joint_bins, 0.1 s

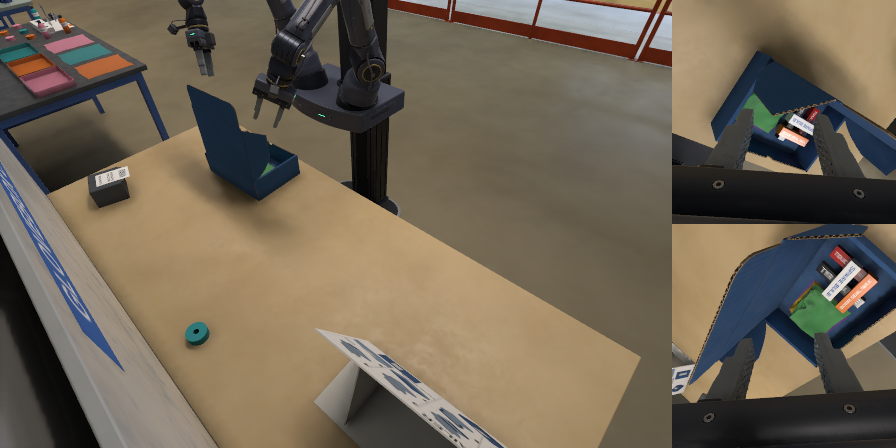R joints -40 23 -37 89 17 58 43, 519 -102 1178, 26 38 -89, -65 -61 -45, 50. L joints -30 25 -46 92 26 56 12, 523 217 1121, 27 -35 -90, 55 -71 44, 51. Torso joints 587. Base. Camera 1057 1123 1675, -46 -54 -70, -72 69 -6

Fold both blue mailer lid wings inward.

130 132 128 121 133 137 138 112 134 134 129 119 132 140 134 118 128 128 128 128
